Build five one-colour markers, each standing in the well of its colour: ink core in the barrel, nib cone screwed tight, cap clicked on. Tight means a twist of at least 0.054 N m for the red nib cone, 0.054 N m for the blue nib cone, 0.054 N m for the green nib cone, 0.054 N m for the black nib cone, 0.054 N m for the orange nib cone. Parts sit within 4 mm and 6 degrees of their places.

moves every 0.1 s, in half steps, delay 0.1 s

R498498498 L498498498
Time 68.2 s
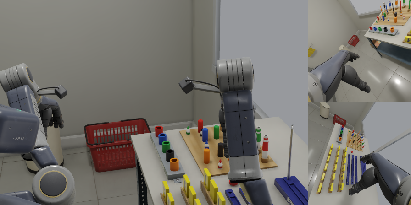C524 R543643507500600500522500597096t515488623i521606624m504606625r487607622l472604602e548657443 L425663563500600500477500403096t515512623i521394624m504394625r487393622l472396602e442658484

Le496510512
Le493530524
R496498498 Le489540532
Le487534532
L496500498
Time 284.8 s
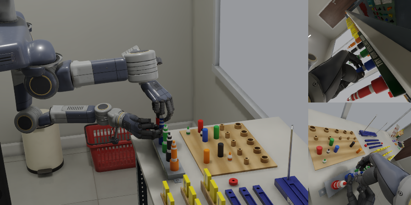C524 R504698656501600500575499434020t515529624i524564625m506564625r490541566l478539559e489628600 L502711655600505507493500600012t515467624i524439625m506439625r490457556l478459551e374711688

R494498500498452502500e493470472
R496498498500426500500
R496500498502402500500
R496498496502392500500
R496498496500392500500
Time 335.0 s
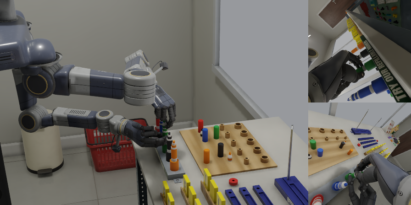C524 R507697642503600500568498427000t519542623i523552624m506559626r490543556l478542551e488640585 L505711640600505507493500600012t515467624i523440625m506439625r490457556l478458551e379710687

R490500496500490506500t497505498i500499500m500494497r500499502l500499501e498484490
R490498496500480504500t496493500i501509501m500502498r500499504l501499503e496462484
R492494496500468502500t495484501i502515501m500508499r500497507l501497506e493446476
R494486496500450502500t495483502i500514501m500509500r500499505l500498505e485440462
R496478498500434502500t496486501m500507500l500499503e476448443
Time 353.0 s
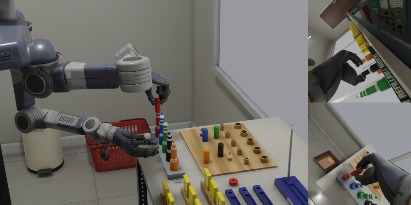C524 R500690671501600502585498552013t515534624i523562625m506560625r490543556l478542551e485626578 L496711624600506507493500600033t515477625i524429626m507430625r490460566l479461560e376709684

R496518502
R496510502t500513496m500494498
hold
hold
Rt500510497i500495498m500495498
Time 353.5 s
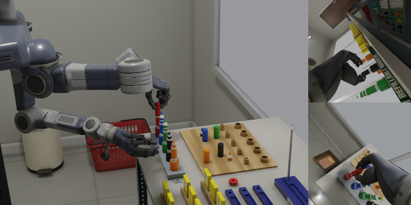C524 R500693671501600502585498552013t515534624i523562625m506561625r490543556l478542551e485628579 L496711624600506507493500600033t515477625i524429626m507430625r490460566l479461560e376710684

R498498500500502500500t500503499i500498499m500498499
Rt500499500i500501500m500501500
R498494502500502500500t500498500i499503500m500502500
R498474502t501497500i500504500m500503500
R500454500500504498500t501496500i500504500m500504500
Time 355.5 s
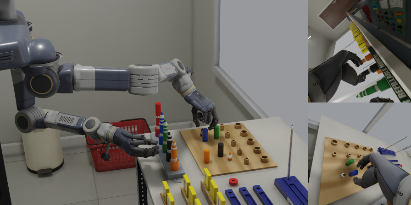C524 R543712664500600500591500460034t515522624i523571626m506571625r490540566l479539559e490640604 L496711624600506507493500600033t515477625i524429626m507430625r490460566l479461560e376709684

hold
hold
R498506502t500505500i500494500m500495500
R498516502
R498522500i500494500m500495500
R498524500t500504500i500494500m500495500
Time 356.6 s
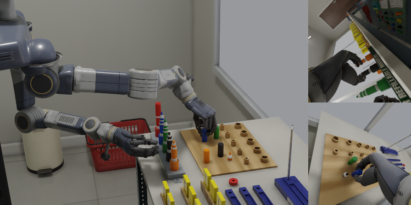C524 R543718664500600500592500460015t515529625i524558626m506561626r490540566l479539559e489645605 L496711624600506507493500600033t515477625i524429626m507430625r490460566l479461560e376709684

Rt501512497i499497498m500496498r500500498l500500498
Rm500496498r500500497
Ri499497498r500500497l501500497
R496494500t501511497i499494498m500493497r500500497
R488474500500494500500r500500497l501501498
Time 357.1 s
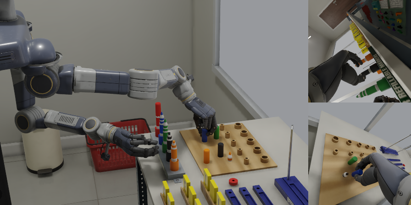C524 R543718664500600500592500460013t515531624i524557625m506561625r490540563l479539557e489645605 L496711624600506507493500600033t515477625i524429626m507430625r490460566l479461560e376709684

R478450499500486500500r500500497l500500498e503466472
R458432493500472500500e503450450
R436422488498458498500t501512497r500501497l500500498e496446430
R424420486498452498500l500501498e490448422
R422424486498448500500t501514496m500492497r500501498l500501498e484452424
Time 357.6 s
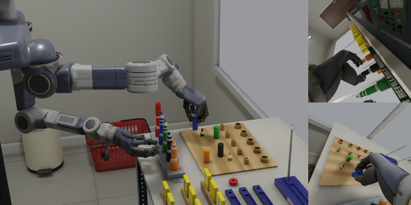C524 R532702662501600499599499485011t515532624i524555625m506561625r490541559l479540554e489635594 L496711624600506507493500600033t515477625i524429626m507430625r490460566l479461560e376710684

R420426488498444500500t501515495i499495498m499491496r499501498l500501498e476450423
R418428488500444500500e470452425
R418432486500444500500r500501499l500501499e466468425
R422442488498446500500e472504433
R440468492498460500500e481520453
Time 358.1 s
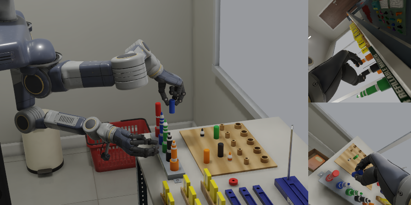C524 R511683658503600499593498536010t516533624i524554625m505561625r490542556l478541551e482622572 L496710624600506507493500600033t515477625i524429626m507430625r490460566l479461560e376710684

R462492495500474502500
R480502499500486502500
R490500502
hold
hold
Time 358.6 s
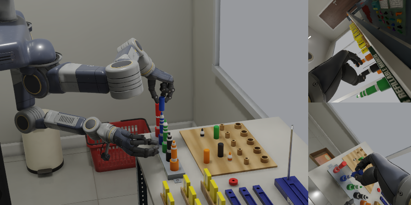C524 R503681657502600499586498552010t516533624i524554625m505561625r490542556l478542551e479625565 L496711624600506507493500600033t515477625i524429626m507430625r490460566l479461560e376710684

hold
R496510500498500496500
R494520500498500494500
R494528502498500494500t499513496i499496499m501490496r499501499
R494532502
R494532502
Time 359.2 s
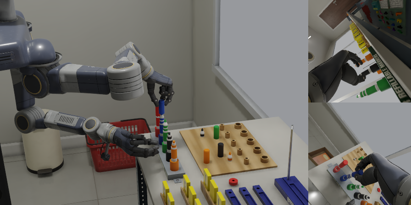C524 R503685657506600498586496552010t516533624i524554625m506561626r490542556l478542551e479627566 L496711624600506507493500600033t515477625i524429626m507430625r490460566l479461560e376710684

R496528502e504512504
R498524500
R498520500
R496512500
hold
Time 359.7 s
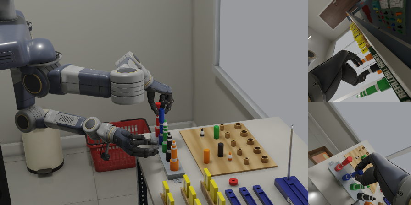C524 R503693657506600497585496552010t515533624i524554625m507561626r490543556l478542551e480631567 L496711624600506507493500600033t515477625i524429626m507430625r490460566l479461560e377709685

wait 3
Rt500507498i500499499m499495498
Rt501500500i500499500m500499500
R498498502500502500500t500499500i500502500m500501500
R498494502500504500500t500498500i500503500m501503500
R498474502t500497500i500504500m500504500
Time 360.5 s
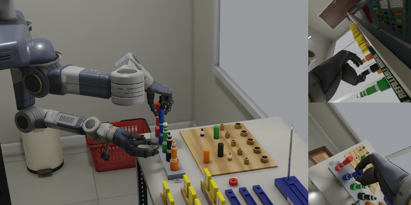C524 R503693657506600498586496551013t515531624i524555625m507562626r490543556l478542551e480631567 L496711624600506507493500600033t515477625i524429626m507430625r490460566l479461560e377709685

R502452502500498500500t500492500i501513500m500507499r500499502l500499501
R514454508500486500500t500491500i500515500m500509499r500498506l500499503e492472492
R530470513500474500500t500494500m500506500r500499504
R551500523500458502500l501499506
R567528528500446504500r500499505
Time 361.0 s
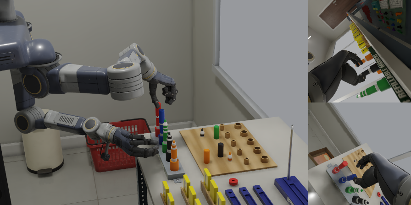C524 R507684659506600498581497559035t515522624i524571625m507572625r490541560l478541554e479626566 L496711624600506507493500600033t515477625i524429626m507430625r490460566l479461560e376710684

R571546530502442504500l500500503
R569554530502444502500r500499504l500500502
R569560528500444502500r500500502
R567564530500444502500
R559564528500450500500l501499501
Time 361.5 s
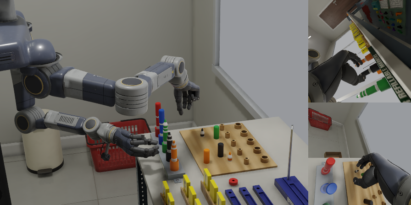C524 R526697667502600500540499592036t515521624i524572625m507573626r490540565l478540559e483642572 L496711624600506507493500600033t515477625i524429626m507430625r490460566l479461560e376710684

R553560522498454500500
R545554519498460500500e513528590
R532546513500472500500
R520532507500484498500
R508516502500492498500
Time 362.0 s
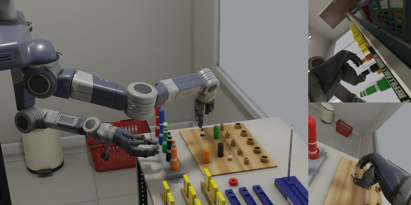C524 R540713673499600500501500600036t515521624i524572625m507573626r490540566l479539560e487654595 L496711624600506507493500600033t515477625i524429626m507430625r490460566l479461560e376710684

hold
hold
hold
hold
R498512500t500504500i500497500m499495499 L512498502
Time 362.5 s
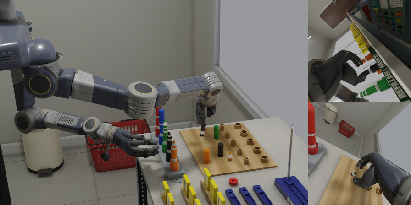C524 R542715673500600501498499600036t515521624i524572625m507573626r490540566l479539560e487655598 L496711624600506507493500600033t515477625i524429626m507430625r490460566l479461560e376710684

R498524500498500498500t500512500i500489500m499487499 L528498501
R498532500t500512500i500489500m500487500 L538498503
R498532500t500511500i499489500m500490500 L538498503
R498526502t500504499i499498500m500499499l500500499 L532500505e547494523
R496516502t500501500i500498500m500498500 L524500505e543494527
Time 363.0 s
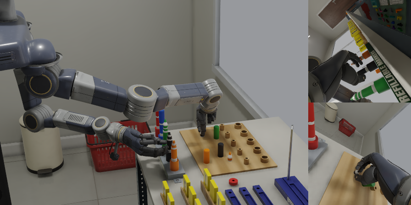C524 R542723673500600500498500600010t515534625i524560625m506558625r490540566l479539560e486658600 L505711624600506507493500600033t515477625i524429626m507430625r490460566l479461560e384709685

R496508500t500503499m500498500 L514498504
Rt501509497i499494498m500494498r500501498l500501498
Rt502515495i498492498m500493497r500500497l501500497
Ri498492497r500500497l501501497
Rr500500497
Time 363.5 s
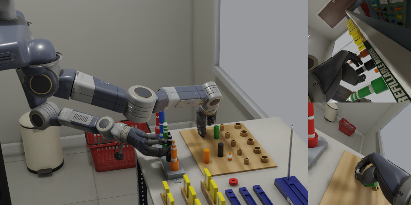C524 R542724673500600500498500600007t515536624i524559626m507557625r490540564l479539557e486659601 L508711625600506507493500600033t515477625i524429626m507430625r490460566l479461560e390708688

Rt501509498i499494498m499496499r500500497l500500498
Rt501509497r500500497l500500498
Rr500500497l500500498
Rm500497498r500501497l500501498
L496496500
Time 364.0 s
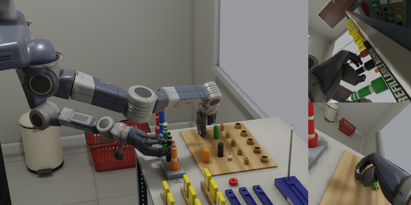C524 R542724673500600500498500600007t515536624i524559625m506556625r490540559l479540554e486659601 L508711625600506507493500600033t515477625i524429626m507430625r490460566l479461560e390708688

hold
Rr500501498l500501498
hold
hold
R492480494t501511496i499492497m500496498r500502499 Lt500494500i500506500m500504501
R486460484500496500500
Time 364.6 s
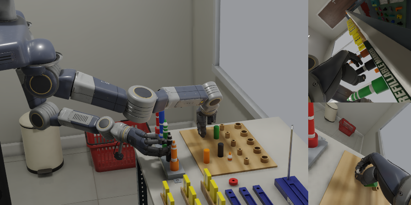C524 R542724673500600500498500600007t515536624i524559625m506556624r490542556l478542551e486659601 L508711625600506507493500600032t515477625i524430626m507430625r490460566l479461560e390708688

R473448463500488500500t501512496m500495498e502478448 Lt500494500i500506500m500505500
R460444441500482502500e496476428 Lt500495500i500506500m500506500
R450444429500480502500 Lt500496500i500506500m500506500
R448446425500480502500t502515495i498491497m500494497 Lt500496500i500506500m500506500
R448448423500478502500t502517495i498490497m500493497 Lt500500499i500502500m500506500
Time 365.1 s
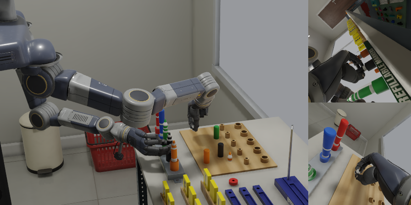C524 R532710659500600500484500599007t515536623i524559625m506556624r490543556l478542551e485655583 L508711625600506507493500600016t515470625i524439626m507438626r490460566l479461560e390708688

R446448424500476502500t502517494e478482435 Lt500494498i499503498m499503498
R446450424500478504500i498489496e476480439 Lt501485496i499506498m499505497r500500498l500500498
R446452424500478504500t502516494e472482441 Lt502478493i498509497m499507496r500500497
R446454424500476502500t502514495i497490496 Lt502479493i498510497m500508496l501500497
R450460427498478502500t502513496m499494497 Li498512496m500510496r500500497
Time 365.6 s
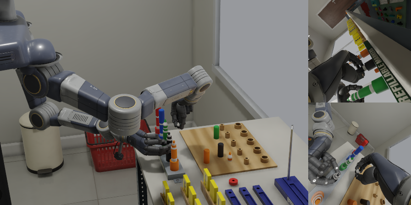C524 R518697637499600500464500593006t515537624i525559625m507556625r490543556l478542551e477650564 L508711625600506507493500600012t515467624i524440626m506440625r490460564l479461558e390708688

R460478445498484504500i497491497 Lr500500497l501500498
R473496465500488502500i498491497 Lr500500497l500500498
R485502482 L498498502r500500497l500500498
hold
R498500500 Lr500499497l500499498
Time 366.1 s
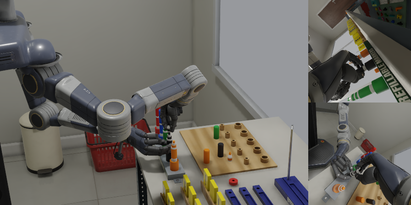C524 R510693626498600499453499588006t515536624i524559625m506556624r490543556l478542551e471650555 L508711625600506507493500600012t515467624i524440626m507440626r491460559l479461554e390708688

Rt502513496m500495498
hold
R496498500t502512496 Lr499499499l500499498
hold
hold
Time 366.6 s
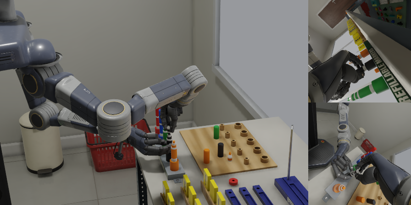C524 R510693626497600499453499588007t515536624i524559625m506556625r490543556l478542551e470650555 L508711625600506507493500600012t515467624i524440626m507440626r490459557l479459552e390708688

R496502500504498500500t502511496i499492497m500496498 Lm499510495r500498499
R494508498506498500500e494504494
R494508498e494504494
R496506500502498498500i498492497e498504500
R498504502502492500500
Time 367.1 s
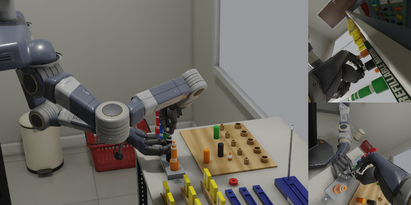C524 R510695625498600502452497588007t515536624i524559625m506556625r490543556l478542551e469651554 L508711625600506507493500600012t515468624i524441626m507440625r490457556l478459551e389708688

R498504502500482500500
R498502502500466500500
R498500502500454500500
R498500502500446498500e537482545
R498500502498442498500
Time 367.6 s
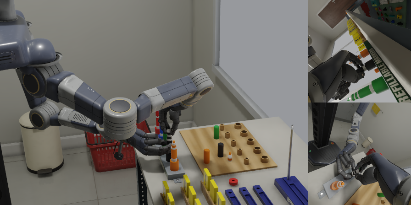C524 R510696625497600502428496570007t515536624i524559625m506556625r490543556l478542551e474651560 L508711625600506507493500600012t515468624i524441626m507440625r490457556l478459551e390708688

R496498502498444500500e533476549
R496498502500450500500e529466543
R496498502500462500500e521464531
R496500502498476500500e513468522
R496500500498488500500
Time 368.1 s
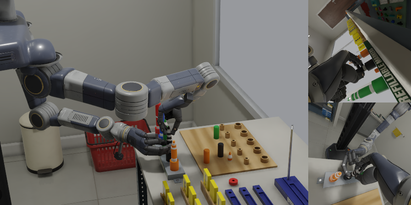C524 R510696626497600500405497531006t517536624i524560625m506554624r490543556l478542551e482643570 L508711625600506507493500600012t515467624i524440626m507440625r490457556l478459551e390708688

R498498500
Rt498512496i498490496m500499499
hold
R496498502500502500500
R498498502498510500500
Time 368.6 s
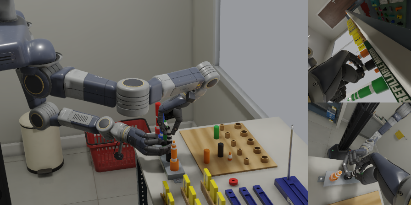C524 R510697626496600500404497529006t517536624i524560625m506554624r490543556l478542551e483641572 L508711625600506507493500600012t515467624i524440626m507440625r490457556l478459551e390708688

R500500502494524500500t498509497i498491497m500499500
R500500498494558502500t498510497e479506461
R500500494498592500500t498508498i498492498m500500501
R498500492500608500500t499509497i498491497m500498499e435516404
R496500492502610500500t502510497m500496498e425508404
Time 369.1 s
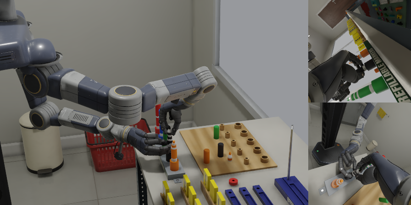C524 R511697625495600499432498574007t513536624i524559625m506557625r490543556l478542551e478643563 L508711625600506507493500600012t515467624i524440626m507440625r490457556l478459551e390708688

R496500496502610500500t503511497m500495498e419500412
R494500498500610500500t504511496
R494500498502602500500e426476440
R494500498502592498500
R494500498500580498500e465424479
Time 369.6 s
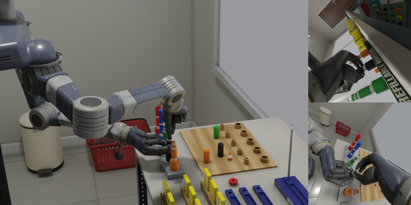C524 R510697624496600504526497596007t514536624i524559625m506556625r490543556l478542551e457641541 L508711625600506507493500600012t515467624i524440626m507439625r490457556l478459551e390708688

R494500500500564500500e486410496
R494500500500552500500
R494500500500548500500
R492500500500548500500e504472510
R492500502500554502500e504538492
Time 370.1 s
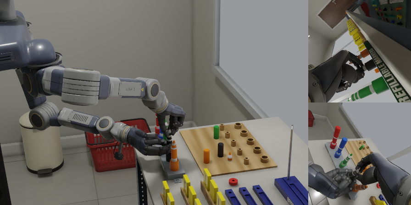C524 R509697624500600505574497568007t514536623i524559625m506556625r490543556l478542551e453619540 L508711625600506507493500600012t515467624i524440626m507439625r490457556l478459551e390708688

R494500502502562502500e512562494
R494500500500564500500
R494500502500572500500
R494500506500588500500e574540552
R494500506500600500500
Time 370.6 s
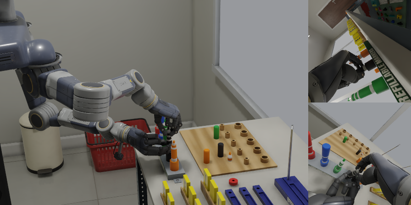C524 R508697624503600506599496512007t514536623i524559625m506556625r490543556l478542551e458630542 L508711625600506507493500600012t515467624i524440626m507440625r490457556l478459551e389708688

R496500506500606502500e595534601
R496502506500610502500e587522611
R496502504498610502500e571482616
R494500502498594504500e549452597
R494498502498552502500
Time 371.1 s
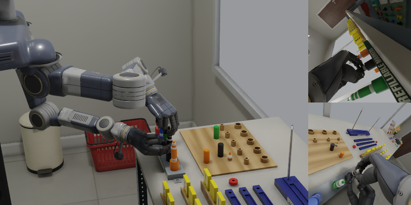C524 R509697625507600502564497423007t514536623i524559625m506556625r490543556l478542551e481634568 L508711625600506507493500600012t515467624i524440626m507440625r490457556l478459551e390708688

hold
Rt504511497i498490497m500495498
hold
R498498502500498504500t502507498i499494498m500497498e500488504
R502498504498492510500t500502499i500499499m500501500e498470502
